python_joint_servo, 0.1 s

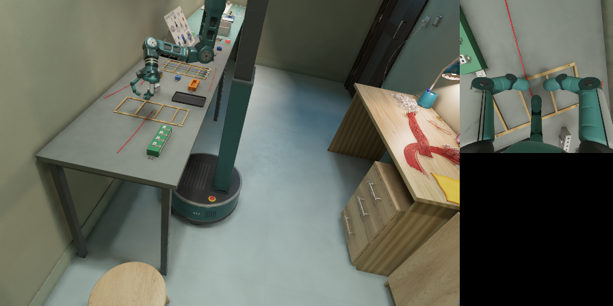R joints -29 -1 104 45 -95 75, 339 248 927, 23 25 -94, 70 -72 -2, 26, tips 0 -22 137, 19 11 136, -18 10 136. Torso joints 825. Base. Camera -119 1406 1620, -1 -78 -62, -98 -12 16
arm.servo_j([-0.500, -0.021, 1.820, 0.782, -1.659, 1.304])
arm.gripper.move(0.026)
arm.move_thumb(0.000, -0.022, 0.137)
arm.move_index(0.019, 0.011, 0.136)
arm.move_middle(-0.018, 0.010, 0.136)
torso.move(0.825)
base.move(0.000, 0.000, 0.000)

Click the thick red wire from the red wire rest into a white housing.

arm.servo_j([-0.414, -0.026, 1.705, 0.765, -1.712, 1.279])
arm.move_thumb(0.000, -0.022, 0.136)
arm.move_index(0.018, 0.010, 0.136)
arm.move_middle(-0.017, 0.010, 0.136)
